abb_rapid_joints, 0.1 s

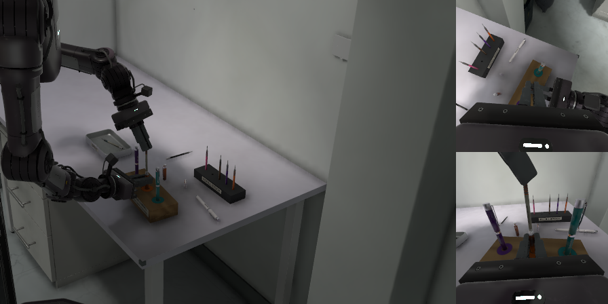R joints -3 6 -74 57 45 17 -154, 349 96 75, 84 50 -21, 51 -86 0, 10. L joints -21 32 -18 122 -41 -48 31, 347 96 186, 36 -38 -85, -72 -69 0, 5. Torso joints 900. Base. Camera 204 -1386 998, 22 85 -48, 97 -22 6
T_ROB_R: MoveAbsJ [-2.9,5.7,-74.4,57.0,45.4,17.4,-153.7], vmax, fine, tool0;
T_ROB_R: g_MoveTo 9.5;
T_ROB_L: MoveAbsJ [-21.3,31.9,-17.9,121.7,-40.9,-47.8,30.5], vmax, fine, tool0;
T_ROB_L: g_MoveTo 4.6;
Set_torso [899.6];
Set_base [0.0,0.0,0.0];

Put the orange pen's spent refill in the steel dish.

T_ROB_R: MoveAbsJ [-2.9,5.7,-74.4,57.0,45.3,17.4,-153.6], vmax, fine, tool0;
T_ROB_R: g_MoveTo 0.5;
T_ROB_L: MoveAbsJ [-20.3,31.6,-15.3,125.3,-48.7,-49.8,37.3], vmax, fine, tool0;
T_ROB_L: g_MoveTo 0.0;
Set_base [-0.1,-0.2,0.0];
